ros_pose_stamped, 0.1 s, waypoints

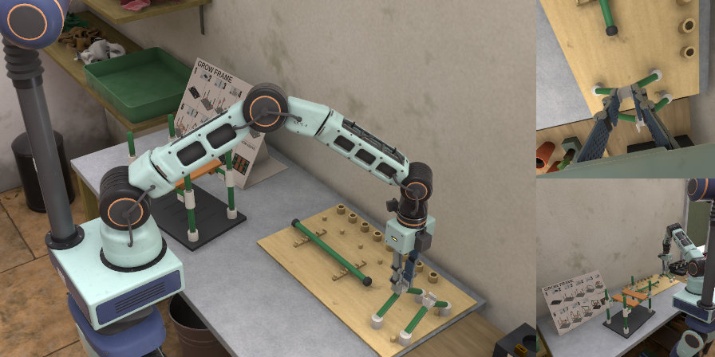R 528 -362 959, -1 0 -100, 100 1 -1, 24. Base. Camera -367 -1116 2012, 47 68 -56, 82 -57 -1
pose: {position: {x: 0.5284, y: -0.3619, z: 0.9591}, orientation: {x: -0.705, y: -0.709, z: 0.002, w: 0.002}}
gripper: {position: 0.0240}
base: {forward: 0.0000, left: 0.0000, turn_left: 0.000}

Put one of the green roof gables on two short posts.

pose: {position: {x: 0.5284, y: -0.3579, z: 0.9691}, orientation: {x: -0.706, y: -0.708, z: 0.002, w: 0.003}}
gripper: {position: 0.0000}
base: {forward: 0.0000, left: -0.0002, turn_left: 0.000}
